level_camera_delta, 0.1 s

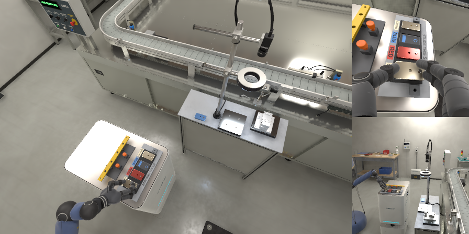R -351 1077 188, 36 76 54, 90 -13 -42, 45, tips 0 -36 175, 15 22 175, -15 40 178. Base. Camera 1111, -6 86 50, 100 7 0

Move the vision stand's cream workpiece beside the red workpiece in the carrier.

R501503504500500500485t500509498i500500500m500486497 B499501500
